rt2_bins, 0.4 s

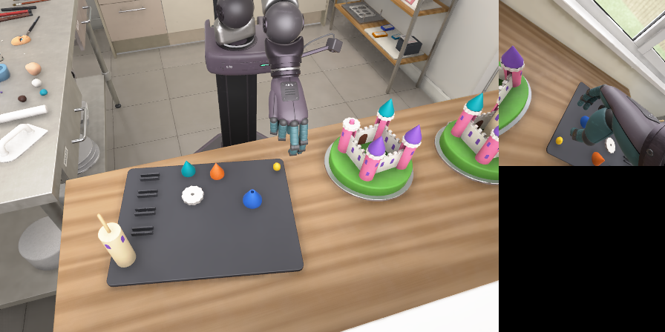R 609 89 150, 0 1 -100, 100 0 0, 46, tips 15 16 124, 24 77 125, 6 78 125, -10 40 66, -21 39 59. Camera 1131 -51 678, -65 5 -76, 9 100 -1

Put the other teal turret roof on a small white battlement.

0 115 57 112 128 128 128 132 128 128 128 128 128 128 128 128 128 128 128 128 128 128 128
